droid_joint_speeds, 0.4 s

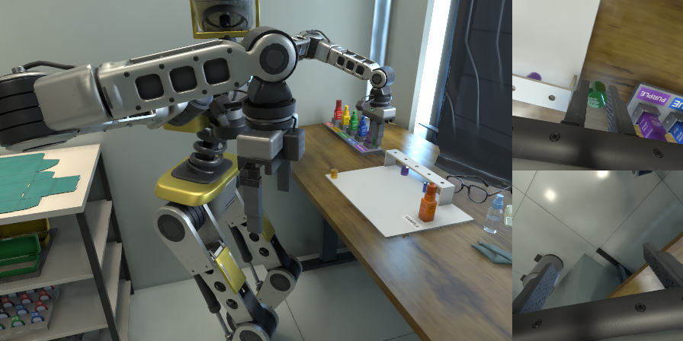R joints 33 101 -15 128 -71 99 -146, 282 -370 287, 0 0 -100, 0 100 0, 110. L joints 90 85 -107 108 85 -74 65, 356 425 97, 0 0 -100, -66 75 0, 22. Torso joints 386. Base. Camera 451 -810 569, -36 82 -44, 92 38 -3

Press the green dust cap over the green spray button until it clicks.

[-0.01, -0.02, 0.05, -0.01, 0.01, 0.04, 0.01, 0.00, 0.23, 0.58, 0.25, -0.27, 0.13, -0.45, -0.87, 1.00, -0.009, 0.000, 0.000, 0.000]
